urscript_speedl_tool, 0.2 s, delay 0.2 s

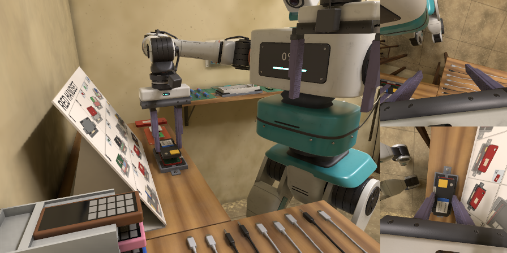R -74 311 714, 0 100 0, -96 0 -27, 50. L 258 139 520, 0 100 0, 62 0 -78, 128. Base. Camera 358, -1 34 94, 100 4 0

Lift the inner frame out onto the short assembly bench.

speedl(in_tool([0.169, -0.033, 0.002, 0.00, 0.00, 0.00]), a=5) # right
rq_move(176) # right
speedl(in_tool([0.000, 0.000, 0.000, 0.00, 0.00, 0.00]), a=5) # left
rq_move(0) # left
set_base([0.000, 0.000, 0.00])
